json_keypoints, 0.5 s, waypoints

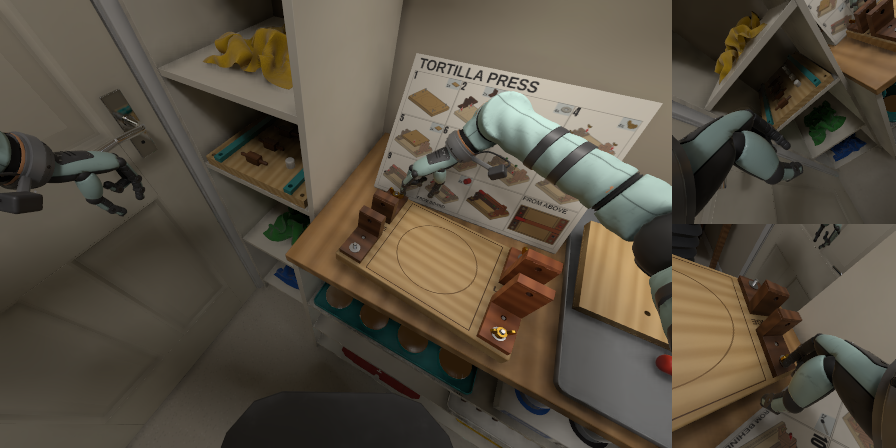R 565 -176 62, 0 0 -100, 5 100 0, 30, tips 13 12 104, 10 71 105, 5 37 63. L 432 337 177, 0 0 -100, -93 36 0, 12, tips 12 -22 104, 13 -57 106, 6 -36 62. Base. Camera 149 2 496, 60 1 -80, 1 -100 0
{"right": {"points": [564.5, -176.8, 182.5, 563.3, -201.1, 62.4, 565.9, -151.5, 62.6], "thumb": [12.5, 11.8, 104.5], "index": [10.4, 71.3, 105.2], "middle": [5.4, 36.7, 62.6]}, "left": {"points": [431.8, 336.7, 296.9, 416.7, 342.6, 176.9, 446.9, 331.0, 176.9], "thumb": [12.4, -21.6, 104.4], "index": [12.6, -56.8, 105.7], "middle": [5.6, -36.3, 62.2]}, "base": [0.0, 0.0, 0.000]}

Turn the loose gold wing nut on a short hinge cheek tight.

{"right": {"points": [549.7, -146.8, 182.5, 548.1, -170.2, 62.4, 550.3, -122.7, 62.5], "thumb": [12.6, 11.9, 104.5], "index": [12.3, 65.7, 105.4], "middle": [5.4, 36.7, 62.7]}, "left": {"points": [429.7, 336.6, 296.9, 414.8, 342.5, 176.9, 444.8, 331.0, 176.9], "thumb": [12.0, -20.8, 104.5], "index": [12.6, -57.5, 105.8], "middle": [5.5, -36.7, 61.9]}, "base": [-0.2, -0.1, 0.000]}
